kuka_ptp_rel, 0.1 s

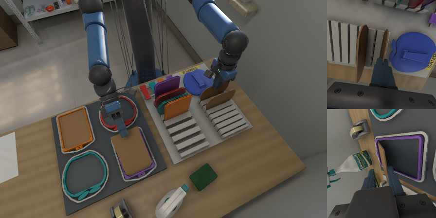R joints 4 3 81 17 -35 68, 622 -218 122, 77 11 -63, -62 -9 -78, 30. L joints -1 15 83 0 -98 99, 527 208 132, 0 0 -100, -99 -14 0, 1. Torso joints 828. Base. Camera 901 -142 741, -47 14 -87, 29 96 0

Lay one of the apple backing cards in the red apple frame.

R: PTP_REL {A1 -0.09, A2 0.56, A3 -1.25, A4 -1.21, A5 -1.48, A6 0.93}
L: PTP_REL {A1 0.79, A2 -0.09, A3 2.18, A4 1.52, A5 -1.79, A6 -0.48}
L: GRIP(0.0)
